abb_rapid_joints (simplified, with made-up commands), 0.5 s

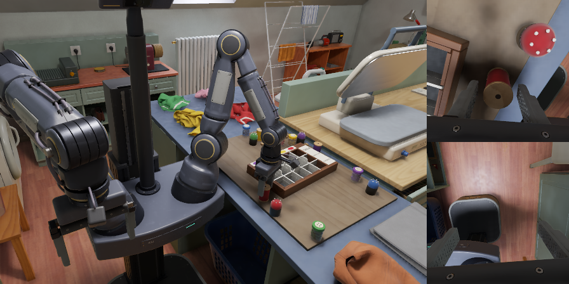R joints 6 1 17 97 -20 86 13, 371 -247 1136, 0 0 -100, 0 -100 0, 110. L joints 37 -7 -3 140 -27 36 -1, 203 356 913, 0 0 -100, 32 -95 0, 54. Torso joints 514. Base. Camera 813 -304 1598, -71 49 -50, 55 84 4
T_ROB_R: MoveAbsJ [5.7,1.1,16.6,97.3,-20.0,85.8,13.2], v10, fine, tool0;
T_ROB_R: g_MoveTo 110.0;
T_ROB_L: MoveAbsJ [37.0,-6.5,-3.1,140.3,-27.1,36.1,-0.9], v10, fine, tool0;
T_ROB_L: g_MoveTo 53.6;
Set_torso [513.9];
Set_base [0.0,0.0,0.0];

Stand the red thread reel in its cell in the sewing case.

T_ROB_L: MoveAbsJ [37.1,-6.1,-3.1,140.3,-27.4,35.6,-0.6], v10, fine, tool0;
T_ROB_L: g_MoveTo 30.6;
Set_base [0.1,-0.1,0.0];
